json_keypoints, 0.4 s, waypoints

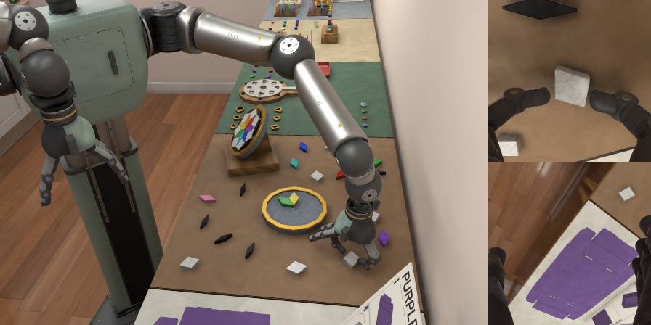R 398 -104 328, 0 0 -100, 0 100 0, 126, tips 0 -75 145, 23 74 147, 0 74 147, -23 74 147. L 619 399 14, -7 -2 -100, 97 25 -7, 35, tips 0 27 129, 23 -102 130, 0 -25 130, -23 -103 129. Base. Camera 1191 -153 851, -73 37 -57, 50 86 -8
{"right": {"points": [398.1, -103.7, 447.8, 397.7, -176.9, 327.9, 397.9, -30.8, 327.7], "thumb": [0.0, -75.3, 145.1], "index": [23.0, 73.6, 146.7], "middle": [0.0, 73.6, 146.7], "ring": [-23.0, 73.6, 146.7]}, "left": {"points": [626.6, 401.2, 133.5, 644.9, 405.9, 11.9, 592.2, 392.3, 15.7], "thumb": [0.0, 27.2, 128.8], "index": [23.0, -101.8, 129.9], "middle": [0.0, -25.1, 130.4], "ring": [-23.0, -102.7, 129.0]}, "base": [0.0, 0.0, 0.000]}

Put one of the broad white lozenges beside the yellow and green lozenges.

{"right": {"points": [397.6, -103.7, 448.0, 397.3, -176.8, 328.0, 397.5, -30.7, 327.9]}, "left": {"points": [626.4, 401.5, 125.3, 644.0, 406.2, 3.8, 593.1, 393.1, 7.4], "thumb": [0.0, 25.6, 128.8], "index": [23.0, -102.8, 128.9], "middle": [0.0, -23.9, 130.8], "ring": [-23.0, -101.9, 130.0]}}
